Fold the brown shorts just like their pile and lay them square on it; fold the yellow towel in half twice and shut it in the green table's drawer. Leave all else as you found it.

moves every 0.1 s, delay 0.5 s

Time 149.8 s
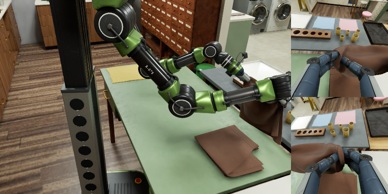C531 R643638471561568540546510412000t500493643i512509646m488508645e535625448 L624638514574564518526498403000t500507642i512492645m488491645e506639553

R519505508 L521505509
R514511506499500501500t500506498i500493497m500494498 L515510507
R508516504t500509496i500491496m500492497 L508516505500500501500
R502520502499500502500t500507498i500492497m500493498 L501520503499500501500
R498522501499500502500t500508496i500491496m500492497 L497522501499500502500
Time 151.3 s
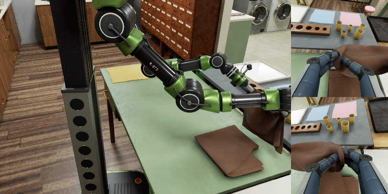C531 R649657473556574538545511412000t500494643i512509646m488508645e540621449 L631657516571568517526497403000t500507642i512492645m488491645e508638554

R481516495498500503500 L481516495499500502500
R481516495498500503500 L481516495499500502500
R481515495499500503500 L481516495499500502500
R481515495499500503500 L481516495499500502500
R481516495499500503500 L481516495
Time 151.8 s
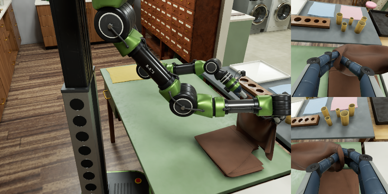C531 R642663470553576537545512411000t500494643i512509646m488508645e536625449 L624663514569571516526497404000t500507642i512492645m488491645e503640555

R481515495499500503500 L481516494499500502500
R480515495499500503500 L480515494
R480515494 L480515494499500502500
R480515495499500502500 L481515495
R481514495498500502500 L480515495499500502500
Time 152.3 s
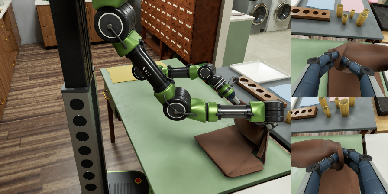C531 R635671468549579535544512411000t500494643i512509646m488508645e530629449 L617671512566573515526496404000t500507642i512492645m488491645e497643556

R480515495498500503500 L480515495
R481514494 L481514495
R483512495499500502500 L483512496500500501500
R487509496 L487509496
Ri500494498 L491505498500500501500
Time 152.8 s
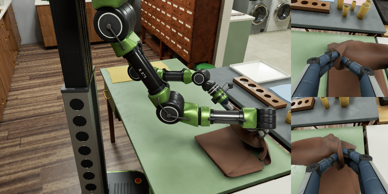C531 R626679465546582534544512411000t500494643i512509646m488508645e523634448 L608679508564575514526496404000t500507642i512492645m488491645e491645558

R496502500500500501500
R498499501
hold
L499499501
hold
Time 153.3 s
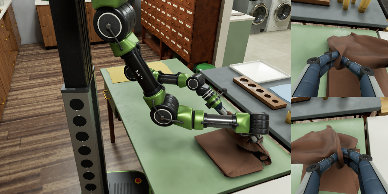C531 R620684463544584533543512411000t500494643i512509646m488508645e519636449 L602684506563576514526496404000t500507642i512492645m488491645e487646559

R498499501
R496501500 L496501500
R493504499 L494504499
R489507497 L489508497499500501500
R486510496499500501500 L486510496
R484512495 L484512496
R483513495499500502500 L483513496
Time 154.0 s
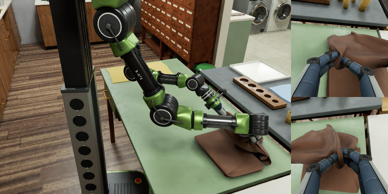C531 R619684463543584533543513411000t500494643i512509646m488508645e518637449 L601684506563576514526496404000t500507642i512492645m488491645e486646559

R483513495 L484513496
R483513495 L484512495499500501500
R483512495499500501500 L483512496
R483512495499500502500 L483512496
R482512495 L483512496500501501500
